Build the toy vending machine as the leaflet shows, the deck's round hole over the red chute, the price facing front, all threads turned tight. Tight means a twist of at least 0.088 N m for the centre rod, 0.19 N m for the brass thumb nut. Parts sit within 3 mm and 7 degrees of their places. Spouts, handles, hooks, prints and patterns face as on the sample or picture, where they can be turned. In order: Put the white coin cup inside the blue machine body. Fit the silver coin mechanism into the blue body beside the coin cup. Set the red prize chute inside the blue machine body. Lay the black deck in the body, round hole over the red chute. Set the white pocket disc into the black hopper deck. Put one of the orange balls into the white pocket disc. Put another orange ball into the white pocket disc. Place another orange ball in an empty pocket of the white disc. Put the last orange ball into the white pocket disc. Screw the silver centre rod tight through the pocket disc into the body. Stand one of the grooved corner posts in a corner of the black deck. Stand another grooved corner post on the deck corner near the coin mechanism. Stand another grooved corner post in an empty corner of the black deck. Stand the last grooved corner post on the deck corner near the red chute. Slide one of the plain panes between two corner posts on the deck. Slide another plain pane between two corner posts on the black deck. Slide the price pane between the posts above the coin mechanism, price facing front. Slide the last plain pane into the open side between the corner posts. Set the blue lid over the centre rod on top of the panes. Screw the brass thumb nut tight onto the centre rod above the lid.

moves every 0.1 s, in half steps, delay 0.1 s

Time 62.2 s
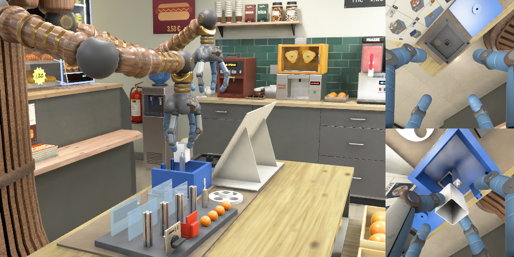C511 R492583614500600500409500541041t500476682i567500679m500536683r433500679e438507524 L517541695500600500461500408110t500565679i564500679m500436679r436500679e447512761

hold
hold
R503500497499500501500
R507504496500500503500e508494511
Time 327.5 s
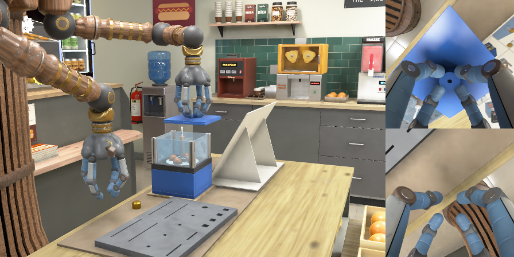C511 R435606551500600500406500535041t500470679i530500678m500530679r470500678e384489473 L500558637500600500541500591031t500525677i525500678m500474677r475500677e469482734

L470478395e528494403
L472490402e523500408
L474498413e515506421
L478506432m500523487r525501486e509510435
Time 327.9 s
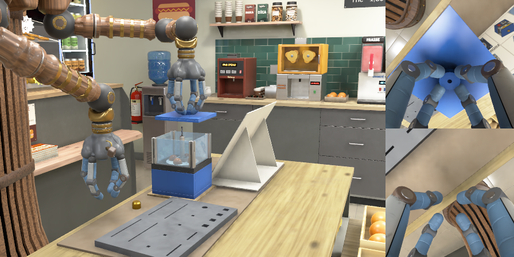C511 R435606551500600500406500535041t500470679i530500678m500530679r470500678e384489473 L494555614500600500542500591031t500525677i525500678m500474677r475500677e474481714

L484512452e506510446
L489516474
L493514490
L497506500
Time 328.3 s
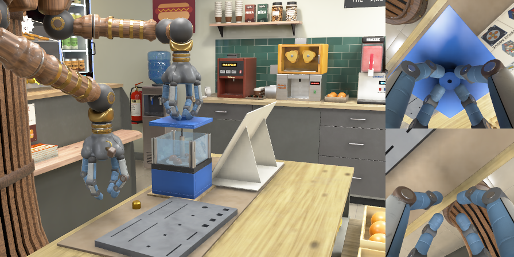C511 R434606551500600500406500535041t500470679i530500678m500530679r470500678e384489473 L491558604500600500542500591031t500525677i525500678m500474677r475500677e474483707

hold
hold
hold
L499498501
L499500504i475501485
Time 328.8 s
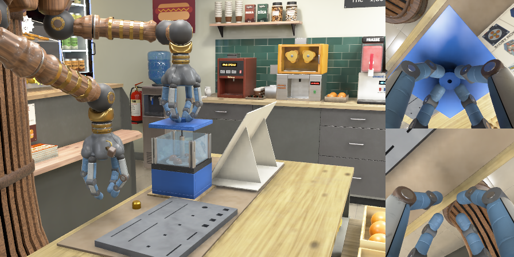C511 R434606551500600500406500535041t500470679i530500678m500530679r470500678e384489473 L491559604500600500542500591031t500525677i525500678m500474677r475500677e474483707

L499502504
L499506504
L497508503
L497508503
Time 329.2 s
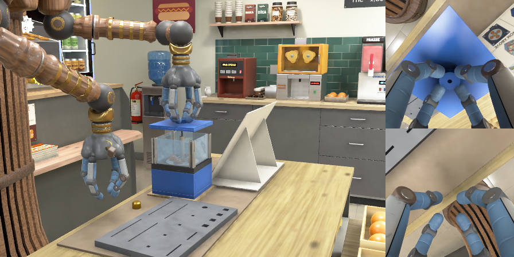C511 R435606551500600500406500535041t500470679i530500678m500530679r470500678e384489473 L492560604500600500542500591031t500525677i525500677m500474677r474500677e474485707

L497508503
L497508503
L497508503
L497508503
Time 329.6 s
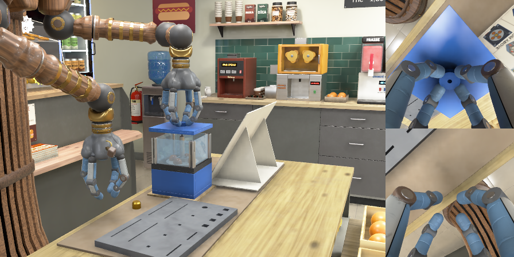C511 R435606551500600500406500535041t500470679i530500678m500530679r470500678e384489473 L491563604500600500542500591031t500525677i525500677m500474677r474500677e474486707

L497508503
L499508501
L499508501
L497508503
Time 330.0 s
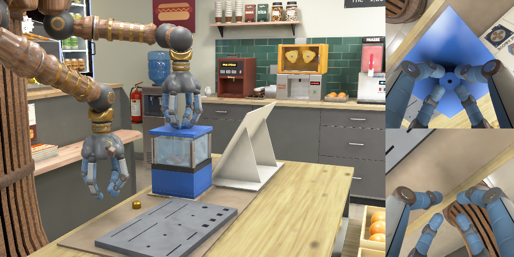C511 R435606551500600500406500535041t500470679i530500678m500530679r470500678e384489473 L491565604500600500542500591031t500525677i525500677m500474677r474500677e474488707

L497508503
L499508504
L497510503e500502494
L497510503
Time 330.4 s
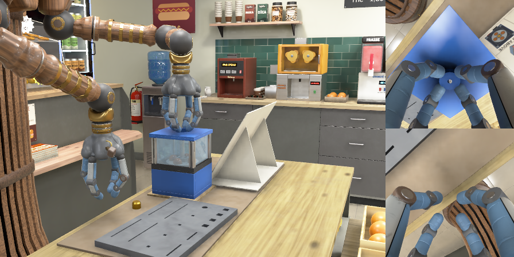C511 R435606551500600500406500535041t500470679i530500678m500530679r470500678e384489473 L492568604500600500542500591031t500525677i525500677m500474677r474500677e474489707

L497506503
L497504503
Li475502485r525502485
hold
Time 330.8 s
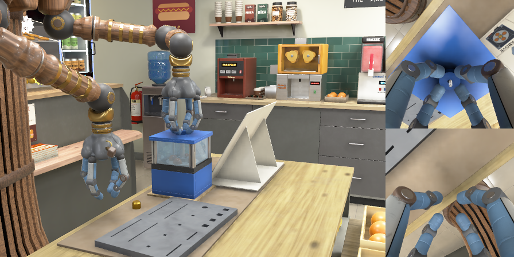C511 R434606551500600500406500535041t500470679i530500678m500530679r470500678e384489473 L491569604500600500542500591031t500525677i525500677m500474677r475500677e474489706

hold
R507502507500498500500t500499500i502500500m500502500r498500500 Lt500489494i483501491m500515492r517501491
R518506513500496500500 Lt500497498i496500498m500504498r504500498
R532510522500492500500 Lt500501500i501500500m500499500r499500500
R545512529500490500500t500499500 Lt500501500i501500500m500499500r499500500
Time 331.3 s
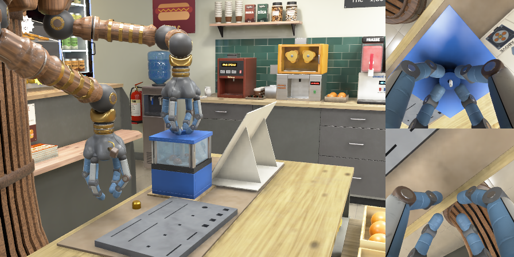C511 R437607553500600500406500533043t500469679i531500678m500531679r469500678e388490475 L491569604500600500542500591033t500526677i526500678m500474677r474500678e474489706

R553516535500488500500 Lt500502500i502500500m500498500r498500500
R559520538499486499500 Lt500502500i502500500m500498500r498500500
R553518535499486499500 Lt500508500i508500500m500492500r492500500
R542512529500488500500 Lt500511501i511500501m500491501r490500501
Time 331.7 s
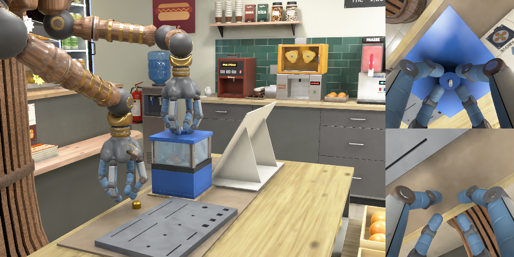C511 R450612560500600500403500524044t500468679i532500679m500532679r468500679e402494483 L491569604500600500542500591037t500528677i528500677m500471677r472500677e474489706

R528506520 L497486503t500512501i512500501r488500501
R517504514500496497500 L499472504t500509502i510500502m500494502r490499502
R507502507 L497460514t500502501i503500501m500498501r497500501
L495458530t500498500i499500500r502500500
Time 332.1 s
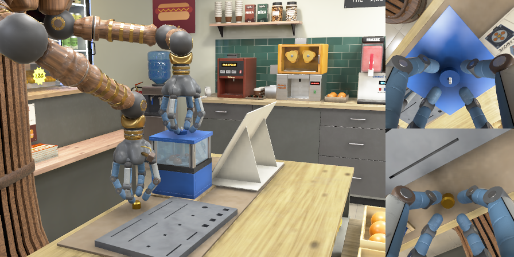C511 R456614564500600500402500519044t500468679i532500679m500532679r468500679e406496486 L491565604500600500542500591058t500540679i540500679m500463679r460500679e474487708

L495464558t500497500i497500500e495482549
L495474583e489484575
L494486606t500499500r501500500e482492590
L494496620e472498608
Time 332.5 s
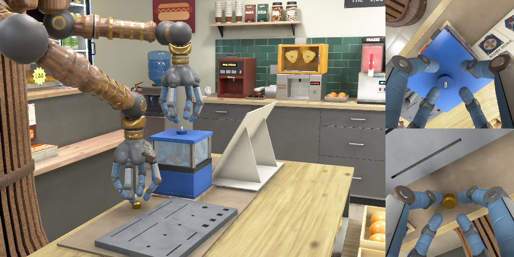C511 R456614564500600500402500519044t500468679i532500679m500532679r468500679e406496486 L491559618500600500542500591056t500538679i538500679m500462679r462500679e471483725

L492500627e464500607
L492502627e456504610
L491504626e450502604
L491506626e445500601
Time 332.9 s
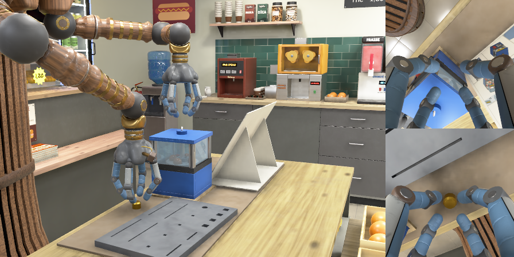C511 R456614564500600500402500519044t500468679i532500679m500532679r468500679e406496486 L490559646500600499542501591056t500538679i538500679m500462679r462500679e461483750

L493506619e442500592
L493506610e442500581
L494506595e450500563
L495506575e458500549
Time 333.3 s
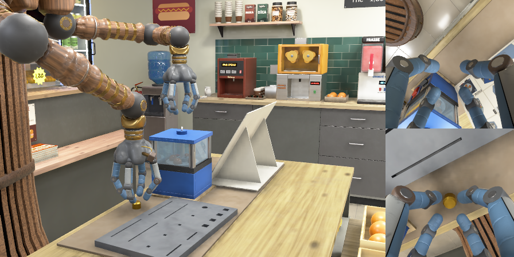C511 R456613564500600500402500519044t500468679i532500679m500532679r468500679e406496486 L488560672500600499542501591056t500538679i538500679m500462679r462500679e447483770

L495506549
L498504530
L498502513
L497500503
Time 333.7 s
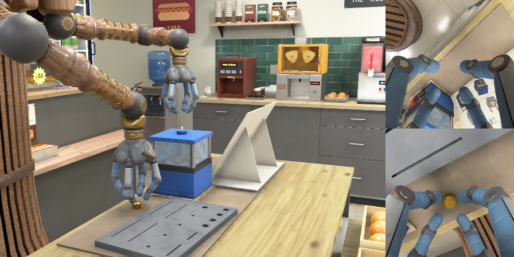C511 R456614564500600500402500519044t500468679i532500679m500532679r468500679e406496486 L488562682500600499542501591056t500538679i538500679m500462679r462500679e442483776

hold
hold
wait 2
L497498497
R497500497
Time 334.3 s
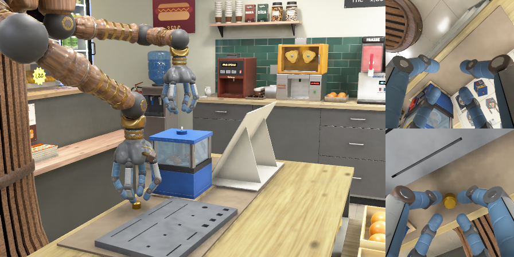C511 R456614564500600500402500519044t500468679i532500679m500532679r468500679e406496486 L488562682500600500542500591056t500538679i538500679m500462679r462500679e442483775

hold
R497498500
hold
R499500501
R499506501
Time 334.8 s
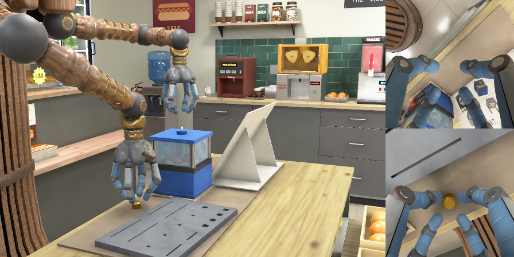C511 R456614564500600500402500519044t500468679i532500679m500532679r468500679e406496486 L488562681500600500542500591056t500538679i538500679m500462679r462500679e443483775

R499512501
R497518500
R497522500
R497518500
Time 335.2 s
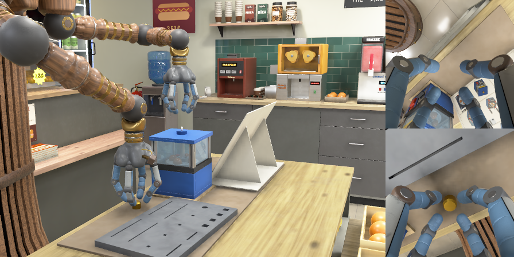C511 R456617564500600500402500519044t500468679i532500679m500532679r468500679e406498486 L488562681500600500542500591056t500538679i538500679m500462679r462500679e443483775

R497512500
R497506500
hold
hold
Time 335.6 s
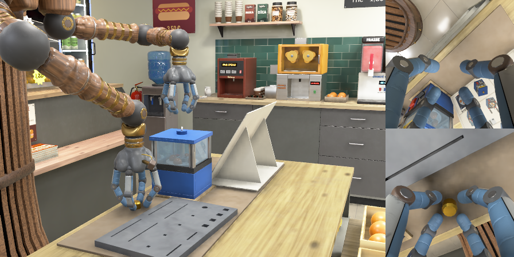C511 R456620564500600500402500519044t500468679i532500679m500532679r468500679e406500487 L488562681500600500542500591056t500538679i538500679m500462679r462500679e443483775

Rt500503500i498500500m500498500r502500500
Rt500509500i492500500m500492500r508500500
Rt500512500i489500500m500488500r511500500
Rt500511500i488500500m500488500r512500500
Rt500506500i495500500m500494500r505500500
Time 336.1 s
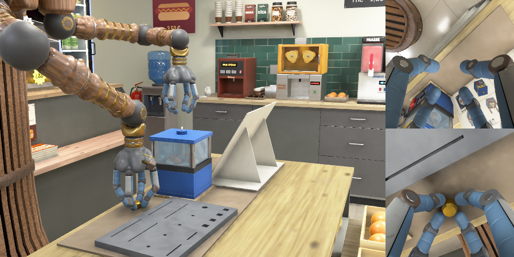C511 R456620564500600500402500519025t500478680i523500679m500523680r477500679e406500487 L488562681500600500542500591056t500538679i538500679m500462679r462500679e443483775

Rt500502499i498500500m500498499r501500500
Rt500508495i490500494m500488493r510500494
Rt500514492i481500489m500479488r519500489
R500496500t500516491i479500488m500477487r521500488
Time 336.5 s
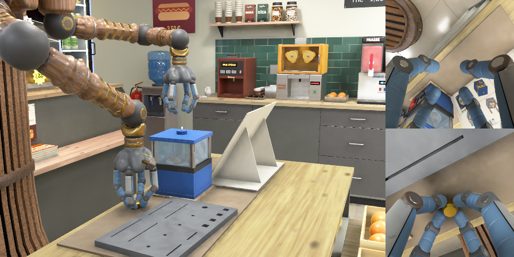C511 R456620564500600500402500519022t500480679i521500678m499522679r479499678e406500487 L488562681500600500542500591056t500538679i538500679m500462679r462500679e443483775

R500484500t500518490i477500486m501474485r524501486
R497470500t500519489i476499485m502473483r526502484
R497450500
R499430501t500518489
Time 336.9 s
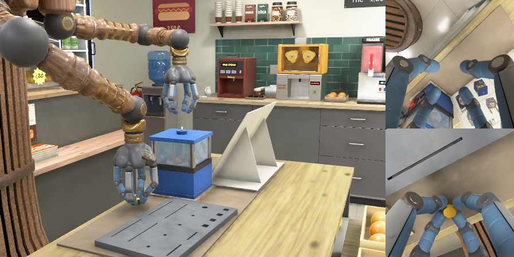C511 R456613564500600500402500519020t500481678i519501678m498521678r479499678e405496485 L488562681500600500542500591056t500538679i538500679m500462679r462500679e443483775

R499410501e503440492
R499396501e504426493
R503390506500496503500i476497485m503472483r527502483e506430497
R508394511500490503500t500519489m503472482e510432502
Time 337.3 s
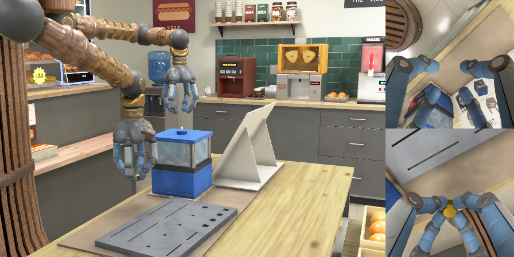C511 R456591564500600500402500517020t500481678i519501678m498521678r479499678e405481483 L488562681500600500542500591056t500538679i538500679m500462679r462500679e443483775

R522398529500480500500r528503483
R536402546500470500500
R553410560501460501500
R560426570500452503500
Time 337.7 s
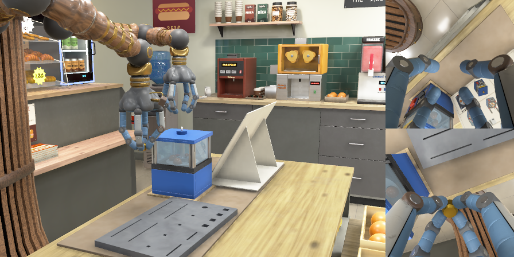C511 R464570573500600500400500495020t500481678i519501678m499521678r479500678e413468488 L488562681500600500542500591056t500538679i538500679m500462679r462500679e443483775

R568442579500448500500e577476568
R571456585500444500500e577486573
R569470583500444500500e575498580
R565480579501446499500e565506576
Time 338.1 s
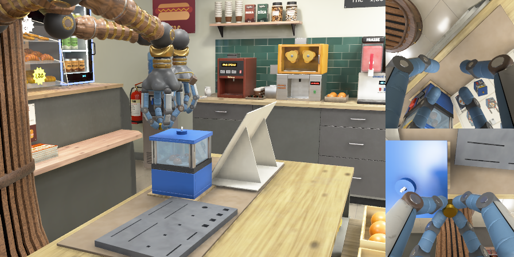C511 R480560591499600499411499455020t500481678i519501678m499521678r479500678e429464505 L488562681500600500542500591056t500538679i538500679m500462679r462500679e443483775

R554486564501454499500e551508564
R542492549500464497500e539512551
R526498530500478497500e525512534
R512504516501488499500e515512521
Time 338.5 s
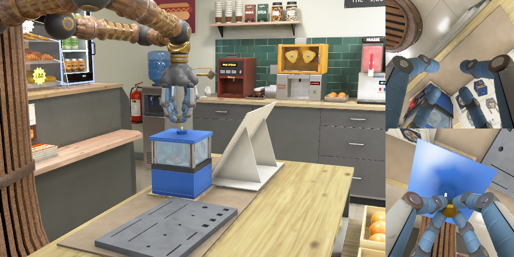C511 R491558603499600499427499432020t500481678i519501678m499521678r479500678e438465516 L488562682500600500542500591056t500538679i538500679m500462679r462500679e443483775

R504504504
hold
Rt499518489i476496485m504472482r527503483
hold
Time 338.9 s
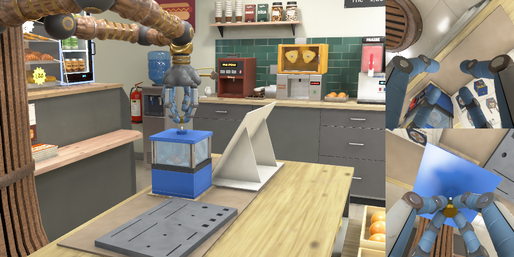C511 R492559604500600500429499430020t500481678i520501678m499521678r479500678e439466517 L488562681500600500542500591056t500538679i538500679m500462679r462500679e443483775

hold
hold
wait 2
R496498496
hold
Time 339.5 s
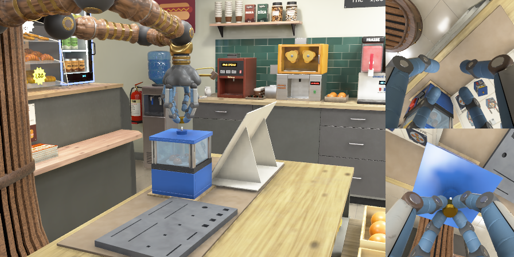C511 R492559604500600500428500430020t500481678i520500678m500521678r480500678e439466517 L488562682500600500542500591056t500538679i538500679m500462679r462500679e442483775

hold
hold
R499500499
hold
R499504499
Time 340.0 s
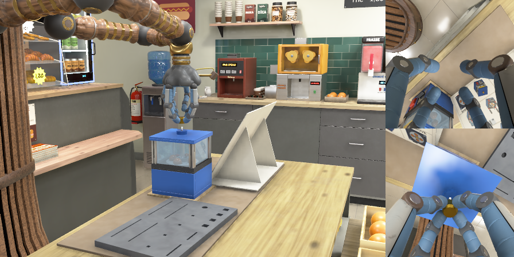C511 R492559604500600500428500430020t500481678i520500678m500521678r480500678e439466517 L488562682500600500542500591056t500538679i538500679m500462679r462500679e443483775

R496508499
R496508499
R497508497
R497510497t499519488m502472482r527504482
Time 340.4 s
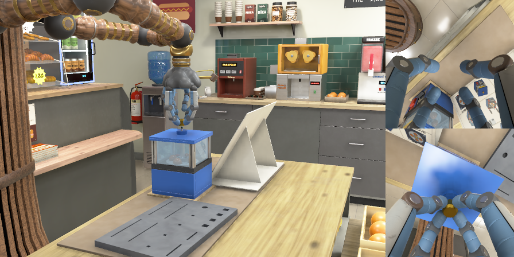C511 R492562604500600500428500430020t500481678i520500678m500521678r480500678e439467517 L488562682500600500542500591056t500538679i538500679m500462679r462500679e443483775

R496510499
R497508500
R499508499
R497510497
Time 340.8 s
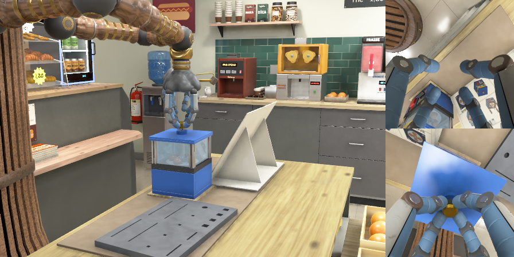C511 R492564604500600500428500430020t500481678i520500678m500521678r480500678e439469517 L488562682500600500542500591056t500538679i538500679m500462679r462500679e443483775

R497508497
R496504499
R496498499
hold
